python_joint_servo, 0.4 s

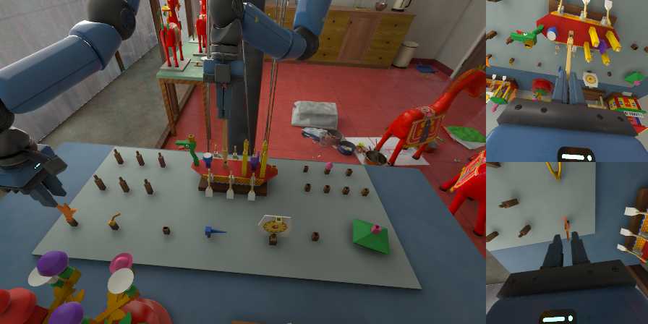R joints 18 34 48 -3 -81 73, 596 -392 138, -1 -5 -100, 100 0 -1, 20. L joints -46 -1 118 -15 -103 41, 388 -20 264, 34 0 -94, 0 100 0, 6. Torso joints 841. Base. Camera 869 53 560, -72 -3 -69, -7 100 4
right.servo_j([0.308, 0.590, 0.837, -0.051, -1.417, 1.272])
right.gripper.move(0.020)
left.servo_j([-0.799, -0.018, 2.065, -0.258, -1.792, 0.710])
left.gripper.move(0.006)
torso.move(0.841)
base.move(0.000, 0.000, 0.000)

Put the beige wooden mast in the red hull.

right.servo_j([0.308, 0.594, 0.823, -0.052, -1.402, 1.270])
left.servo_j([-0.797, -0.018, 2.060, -0.256, -1.786, 0.711])
left.gripper.move(0.000)
